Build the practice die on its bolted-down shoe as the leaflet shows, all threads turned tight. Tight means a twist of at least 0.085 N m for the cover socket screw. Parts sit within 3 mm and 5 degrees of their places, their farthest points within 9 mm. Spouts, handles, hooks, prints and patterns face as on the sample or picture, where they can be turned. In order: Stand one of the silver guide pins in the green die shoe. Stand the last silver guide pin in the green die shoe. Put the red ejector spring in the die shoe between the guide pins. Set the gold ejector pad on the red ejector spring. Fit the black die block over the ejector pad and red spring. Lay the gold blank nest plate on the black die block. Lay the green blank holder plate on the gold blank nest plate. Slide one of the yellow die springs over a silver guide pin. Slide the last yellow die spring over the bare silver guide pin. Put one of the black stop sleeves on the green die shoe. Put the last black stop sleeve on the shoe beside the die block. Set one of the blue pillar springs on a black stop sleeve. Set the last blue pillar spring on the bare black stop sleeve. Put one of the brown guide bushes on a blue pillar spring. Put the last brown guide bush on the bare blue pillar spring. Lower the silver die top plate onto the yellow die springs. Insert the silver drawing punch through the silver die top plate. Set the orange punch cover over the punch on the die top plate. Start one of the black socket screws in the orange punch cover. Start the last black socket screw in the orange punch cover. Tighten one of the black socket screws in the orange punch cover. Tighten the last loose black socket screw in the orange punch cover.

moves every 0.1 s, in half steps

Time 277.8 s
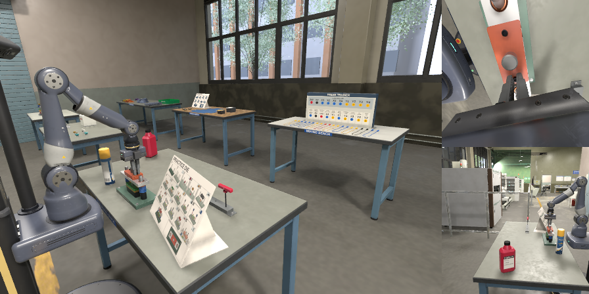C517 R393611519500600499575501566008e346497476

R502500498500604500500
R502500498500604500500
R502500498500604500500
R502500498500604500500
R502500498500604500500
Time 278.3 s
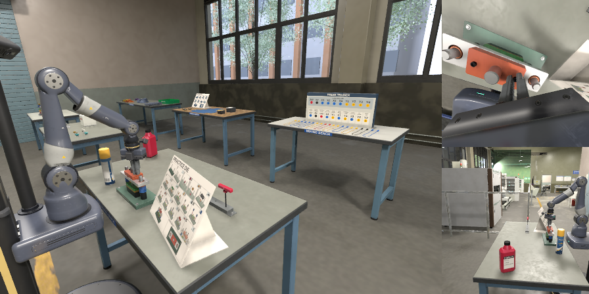C517 R394611519500600500597500475008e346497477

R500500498500596500500
R500500498500560500500
R500500498500522500500
hold
hold
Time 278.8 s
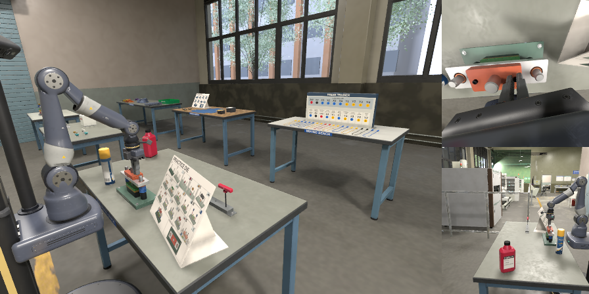C517 R394611519500600500581500441008e346497476

R500498498500500500510
R500498498500500500507
hold
hold
R500500500500492500500
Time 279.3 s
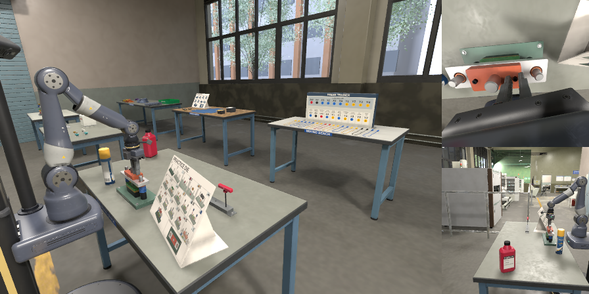C517 R394611519500600500581500442015e346497476

R500500500500456500500
R500498500500418500500
R500498500500398500500
R500500498500394500500
R500500498500396500500
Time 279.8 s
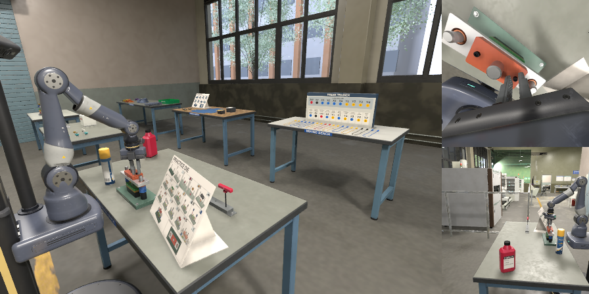C517 R394611519500600499598500518015e346497476

R500500498500396500500
R500500500500396500500
R500500500500394500500
R502498500500394500500
R502498498500396500500
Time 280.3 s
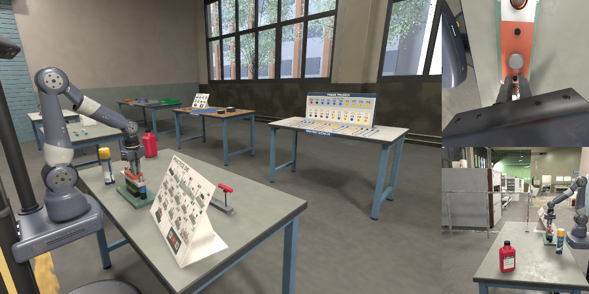C517 R394611519500600499539500592015e346497476

R500500498500396500500
R500500498500396500500
R500500500500396500500
R500500500500396500500
R500500500500396500500
